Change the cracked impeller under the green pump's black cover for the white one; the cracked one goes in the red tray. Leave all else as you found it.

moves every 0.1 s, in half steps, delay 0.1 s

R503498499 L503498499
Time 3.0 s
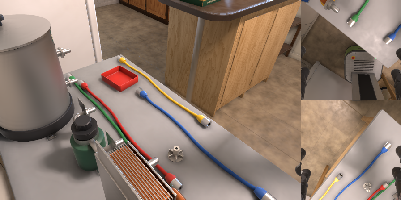C540 R594563344500600500476500403126t518426647i518574647m482574647r482426647e667526337 L555565275500600500525500597126t518574647i518426647m482426647r482574647e626519251

B500499501
B502495503
R502500501 B504490507
B506485511
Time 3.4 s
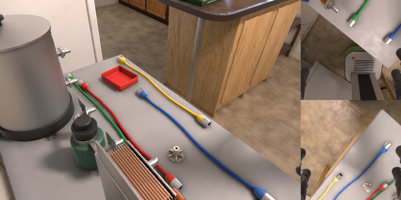C540 R594563344500600500476500403126t518426647i518574647m482574647r482426647e667525338 L555564275500600500524500597126t518574647i518426647m482426647r482574647e626519251

B507480514
B509475517
B511471520
B513466524
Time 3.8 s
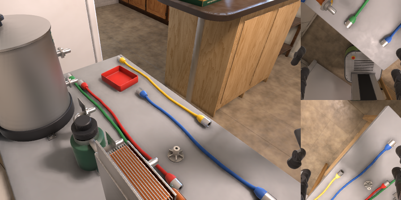C540 R590563350500600500481500402126t518426647i518574647m482574647r482426647e663526345 L554565279500600500520500598126t518574647i518426647m482426647r482574647e627519258

B515462527
L501500503 B517458530
B518455532
B519451535
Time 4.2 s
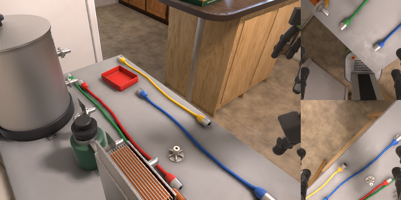C540 R582563359500600500489500401126t518426647i518574647m482574647r482426647e656526360 L552565285500600500511500599126t518574647i518426647m482426647r482574647e626519269

B521447538
B523444540
B524441541
B525439543
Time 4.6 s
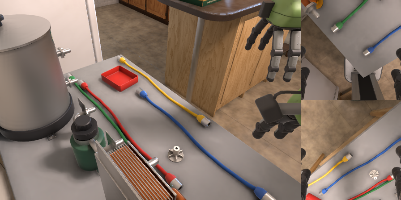C540 R572563369500600500499500400126t518426647i518574647m482574647r482426647e644526379 L549565293500600500502500600126t518574647i518426647m482426647r482574647e624519286

B525437545
B526436546
B527434547
B528433548
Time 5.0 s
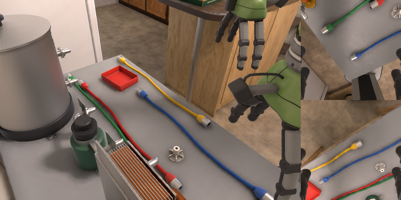C540 R554563383500600500514500401126t518426647i518574647m482574647r482426647e627526401 L544565304500600500487500599126t518574647i518426647m482426647r482574647e620519306

B528432549
B528432549
B528431549
B528432548
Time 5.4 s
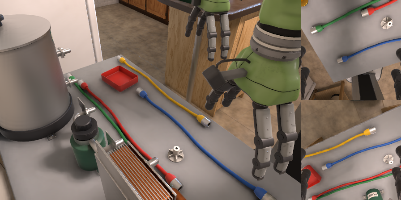C540 R536563393500600500528500404126t518426647i518574647m482574647r482426647e605526421 L537565313500600500472500596126t518574647i518426647m482426647r482574647e612519326

B528433548
B528434547
B527435546
B525437545
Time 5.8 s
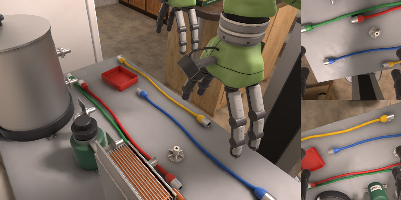C540 R516563401500600500541500409126t518426647i518574647m482574647r482426647e581526438 L528565322500600500459500591126t518574647i518426647m482426647r482574647e601519345

B524439544
B524442542
B523444540
B521447537
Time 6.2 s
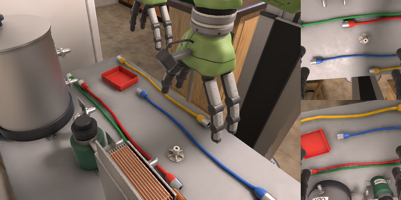C540 R500563404500600500552500414126t518426647i518574647m482574647r482426647e557526451 L521564327500600500449500586126t518574647i518426647m482426647r482574647e589519361

B519451535
B518454533
B517458530
B515462527
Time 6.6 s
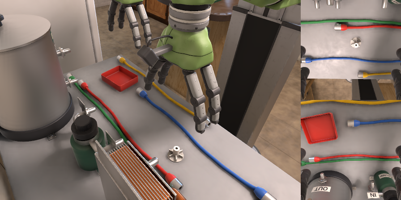C540 R484563406500600500560500420126t518426647i518574647m482574647r482426647e536526458 L514565332500600500440500580126t518574647i518426647m482426647r482574647e578519373

B513466524
B511471521
B509475517
B508480514
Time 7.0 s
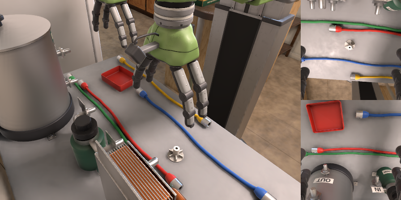C540 R473563406500600500567500425126t518426647i518574647m482574647r482426647e521526462 L508565335500600500434500575126t518574647i518426647m482426647r482574647e569519380

B506485511
B504490507
B501495503
hold
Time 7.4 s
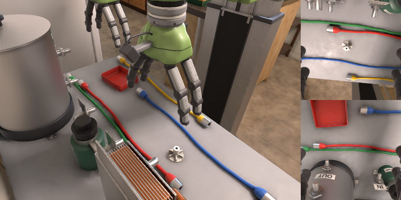C540 R469563406500600500569500427126t518426647i518574647m482574647r482426647e514526464 L506565336500600500432500573126t518574647i518426647m482426647r482574647e565519383

hold
hold
hold
hold
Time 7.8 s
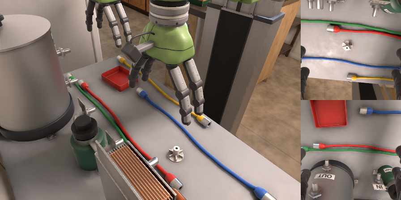C540 R469563406500600500569500427126t518426647i518574647m482574647r482426647e514526464 L507565336500600500432500573126t518574647i518426647m482426647r482574647e565519383

hold
hold
hold
Lt500499500i500501500m500501500r500499500
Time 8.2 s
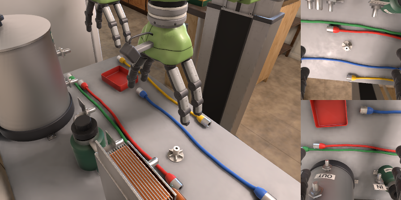C540 R469563406500600500569500427126t518426647i518574647m482574647r482426647e514526464 L506565335500600500432500573126t518574647i518426647m482426647r482574647e565519383

R503498499500494500500t500506500i500494500m500494500r500506500 L497500503500502500500t500494500i500506500m500506500r500494500
R502500494500490500500t500512500i500489500m500489500r500511500 L488502504500506500500t500488500i500512500m500512500r500488500
R501500492500486500500t500511500i500489500m500489500r500511500 L479504505500508500500t500489500i500512500m500512500r500488500
R500498489500484500500t500509499i500489499m500489499r500511499 L474504505500510500500t500491500i500511500m500511500r500489500
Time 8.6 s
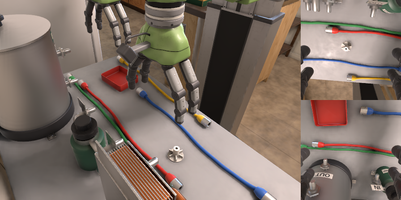C540 R469563406500600500571500430119t518432647i518568647m482568647r482432647e514526463 L505565336500600500433500574119t518568647i518432647m482432647r482568647e564519383

R503498488500480500500t500506500i500489500m500489500r500511500 L472506506500512500500t500494500i500511500m500511500r500489500
R503498488500478500500t500505500i500489500m500489500r500511500 L469506507499514502500t500495500i500511500m500511500r500489500
R503500488500476500500t500506500i500488500m500488500r500512500 L465506508499518502500t500495500i500511500m500511500r500489500
R503498486500476500500t500507500i500489500m500489500r500511500 L463506507499518502500t500493500i500511500m500511500r500489500
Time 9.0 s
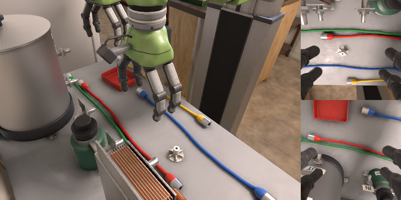C540 R469563403500600500581500441095t518442647i518554647m482554647r482446647e513526461 L499567337500600500440500580095t518557647i518447647m482447647r482553647e560518382

R503498486500476500500t500508500i500489500m500489500r500511500 L458506507499518502500t500492500i500511500m500511500r500489500
R501498486498476499500t500508500i500488500m500488500r500512500 L458506507499518502500t500491500i500511500m500511500r500489500
R501500486498476499500t500508500i500488500m500488500r500512500 L459506506500520500500t500491500i500505500m500505500r500495500
R501498486499476502500t500509500i500488500m500488500r500512500 L458508507500520500500t500491500i500505500m500505500r500495500
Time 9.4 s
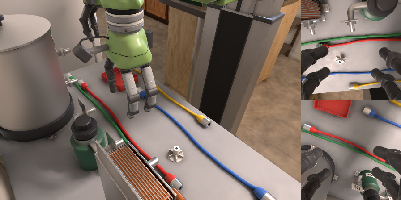C540 R469563399501600500591500458070t518453647i518539647m482539647r482461647e511526459 L489569338500600500453500588070t518547647i518461647m482461647r482539647e554518380

R503498488499476502500t500509500i500490500m500490500r500510500 L458508507499518502500t500492500
R503496486500476500500t500511500i500495500m500495500r500505500e494496489 L459508506499518502500t500498499i500507499m500507499r500493499
R503498486500476500500t500512500i500496500m500496500r500504500e494492489 L459508506499520502500t500487497i500524494m500524494r500476494
R501498486500476500500t500501499i500497499m500497499r500503499e495492490 L460510504499520502500t500499500i500502500m500502500r500498500
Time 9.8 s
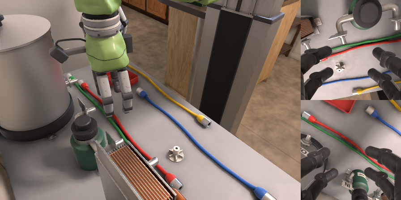C540 R469563396500600500597500476047t518465647i518529647m482529647r482471647e510527456 L479571339501600500466500594057t518539646i518466646m482466646r482534646e546515378

R503500486500476500500t500509498i500483496m500483496r500517496e495494490 L460512504499518502500t500499501i500494501m500494501r500506501
R503498486500476500500t500503500i500499500m500499500r500501500e497492490 L460510504499518502500
R501498487498478499500 L464512503499518502500
R501498487498478499500t500501501 L467510502499516502500
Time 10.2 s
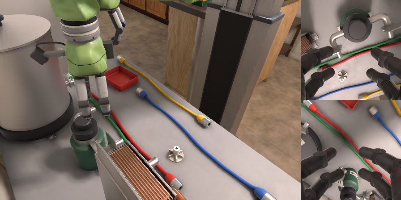C540 R469563392500600500600500493032t518472646i518521646m482521646r482479646e510525454 L470573340501600500480500598054t518536647i518466647m482466647r482534647e539513377

R503498488499480502500 L473510502499514502500
R504498491499482502500 L478508500499512502500
R503498493500484500500 L483508500499510502500
R503498493500488500500e495494492 L487504501499506502500
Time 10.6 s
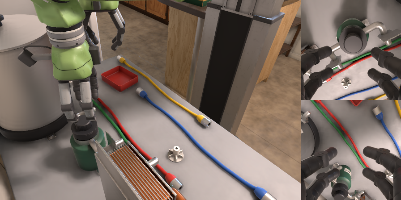C540 R469563390500600500600500508036t518473647i518526647m482526647r482474647e509525452 L464576340501600500490500599055t518536647i518465647m482465647r482535647e533511375

R503498497500494500500e496494494 L495502502
Re497498497
hold
R502498501
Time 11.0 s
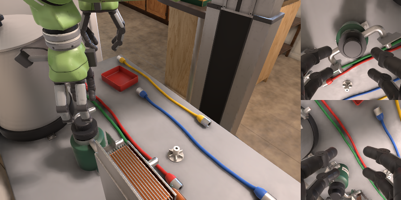C540 R469563389500600500599500512036t518473647i518526647m482526647r482474647e509524451 L462577340500600500491500600056t518536647i518465647m482465647r482535647e532510375

hold
hold
L504498501
R504498501
L504498501500502500500
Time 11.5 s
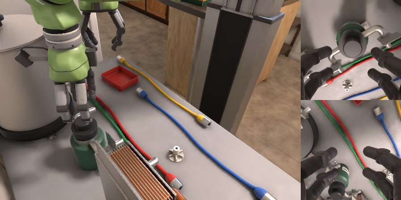C540 R469563389500600500599500512036t518473647i518526647m482526647r482474647e508524451 L463577340500600500491500600056t518536647i518465647m482465647r482535647e532510375

L504498501
hold
hold
L497520503t500494500i500505500m500505500r500495500
L490542505
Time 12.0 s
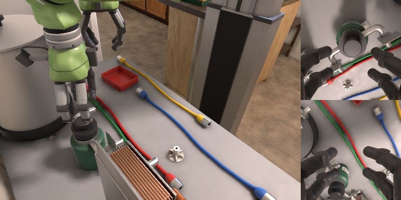C540 R470563389500600500599500512036t518473647i518526647m482526647r482474647e509524451 L463577340500600500492500600056t518536647i518465647m482465647r482535647e532510375

L492552505t500494500i500505500m500505500r500495500
L497548503t500495500i500505500m500505500r500495500
L501530503t500498500i500502500m500502500r500498500
Lt500489497i500514497m500514497r500486497
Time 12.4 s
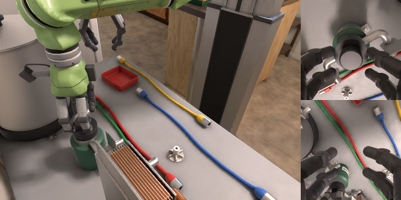C540 R469563389500600500599500512036t518473647i518526647m482526647r482474647e509524451 L461587341501600500492500600043t518529647i518470647m482470647r482530647e530513375

Lt500498500i500502500m500502500r500498500
Lt500493498i500510498m500510498r500490498
Lt500504501i500496501m500496501r500504501
hold
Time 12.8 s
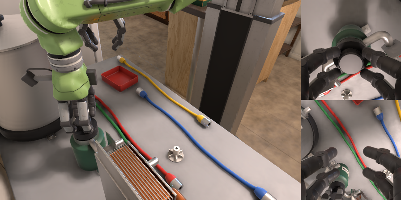C540 R470563389500600500599500512036t518473647i518526647m482526647r482474647e509524451 L461588341500600500492500600030t518523646i518477646m482477646r482523646e530513375

Lt500497501i500502501m500502501r500498501
L502498501502498501500t500496501i500503501m500503501r500497501
Lt500495500i500504500m500504500r500496500
Lt500495500i500505500m500505500r500495500
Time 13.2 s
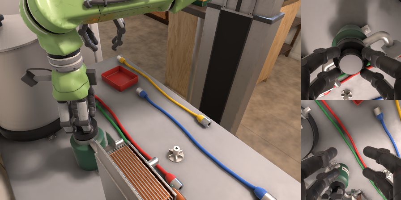C540 R469563389500600500599500512036t518473647i518526647m482526647r482474647e509524451 L461588341500600500492500600030t518523647i518477646m482477646r482523646e530513374

L504498501500498500500t500496499i500505499m500505499r500495499
Lt500485494i500521492m500521492r500479492
L502498501500494500500t500499500i500501500m500501500r500499500
L502498501500488500500t500491497i500511496m500511496r500489496
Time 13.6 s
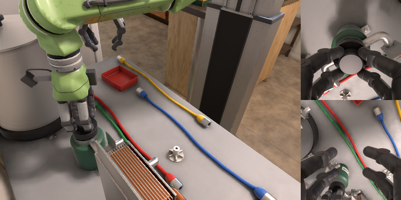C540 R469563389500600500599500512036t518473647i518526647m482526647r482474647e509524451 L461588341500600501490499600017t518516646i518484646m482484646r482517646e530513374

L502496501497478501500t500485494i500521491m500521491r500479491
L501498503497466501500t500482491i500524488m500525488r500475488
L501496503500444500500t500485493i500520491m500521490r500480491
L502496501500414500500t499488495i500516493m500518492r500484493
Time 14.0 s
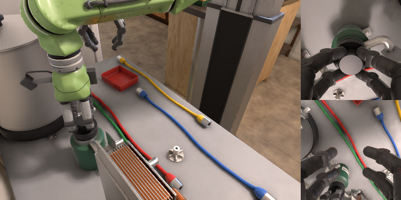C540 R470563389500600500599500512036t518473647i518526647m482526647r482474647e509524451 L461588341500600500475500597013t519515646i518486645m482485645r482514645e530514375

L502496501500394500500t499490496i500514494m500516493r500486494
L502496501500388500500m500515494r500487494
L502496501500388500500t499491497i500513495m500514495r500487495
L502496501500388500500
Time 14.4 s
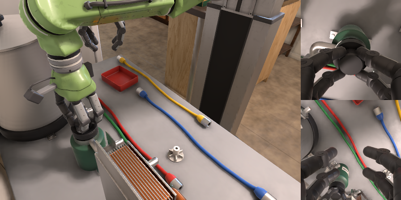C540 R470563389500600500599500512036t518473647i518526647m482526647r482474647e509524451 L461588341500600500418500557013t519515645i518485645m482485645r482515645e530516375

L502496501500388500500r500487495
L502496501500388500500t500492497i500512496m500513495r500489496
L502496501498390499500t500493497i500510496m500511495r500490496
L502496501498390499500t499494497i500509496m500510496r500492497
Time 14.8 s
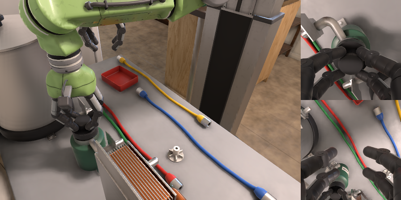C540 R470563389500600500599500512036t518473647i518526647m482526647r482474647e509524451 L461588341500600501402500478014t519515646i518485646m482484646r482515645e530519375

L502496501500390500500t499495498i500508497m500509497r500493498
L502496501500388500500m500508497
L502496501500388500500t499492497i500511496m500512495r500490496
L501496503500388500500i500512496
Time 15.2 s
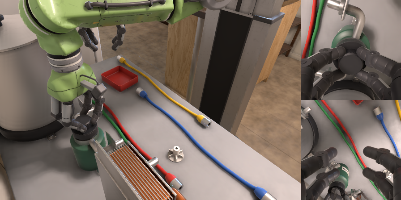C540 R469563389500600500599500512036t518473647i518526647m482526647r482474647e509524451 L461588341500600500449500414015t519515646i518485646m482484646r482515646e530521375

L502496501500390500500
L502496501500390500500i500511496
L502496501500388500500
L502496501500388500500
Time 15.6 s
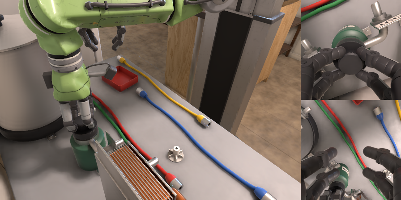C540 R470563389500600500599500512036t518473647i518526647m482526647r482474647e509524451 L461588341500600500529500404014t519515646i518485646m482484645r482515645e530522375

L502496501500390500500
L502496501500390500500
L502496501500388500500
L502496501500388500500
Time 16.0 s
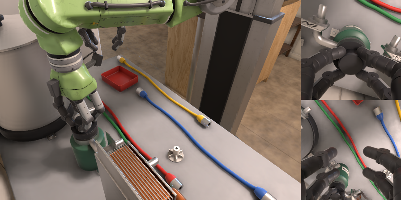C540 R470563389500600500599500512036t518473647i518526647m482526647r482474647e509524451 L461588341500600500585500447014t519515646i518485646m482484645r482515645e530523375

L502496501500390500500
L502496501500390500500
L502496501500390500500
L502496501500388500500i501510496m501511496
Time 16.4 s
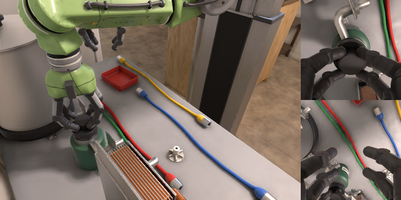C540 R469563389500600500599500512036t518473647i518526647m482526647r482474647e509524451 L461588341500600500594500535014t519515646i518485646m482485645r482515645e530523375

L502496501500412500500
L501496503500458500500
hold
hold
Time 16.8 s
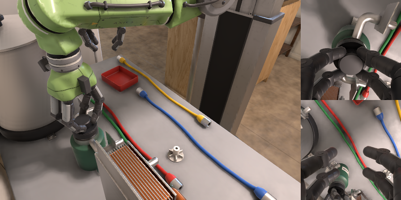C540 R470563389500600500599500512036t518473647i518526647m482526647r482474647e509524451 L461588341500600501558499582014t519515646i518485645m482485645r482515645e530524375

Lt500494498i500508497m500508497r500492497
Lt500498499i500503499m500503499r500497499
Lt500501500i500499500m500499500r500501500
L503496503499504502500t500501500r500501500
L503496503500510500500t500501500i500498500m500498500r500501500
L503496503500522500500t500502500i500498500m500498500r500502500
